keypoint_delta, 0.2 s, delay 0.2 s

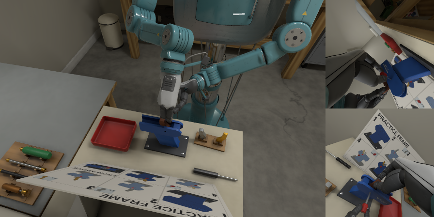R 6 475 342, -2 100 -6, -31 -6 -95, 0, tips 15 40 123, 17 55 125, 7 45 64. L 13 524 407, -29 0 -96, 96 0 -29, 3, tips 15 -35 124, 17 -59 125, 7 -46 61. Base. Camera 636, -3 78 62, 100 3 0

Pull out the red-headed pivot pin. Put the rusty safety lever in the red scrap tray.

R495459501497499500497499500t503518492i503480491m500500500 L500500500495500501504500498t503490497i500509497m500500501 B500500500
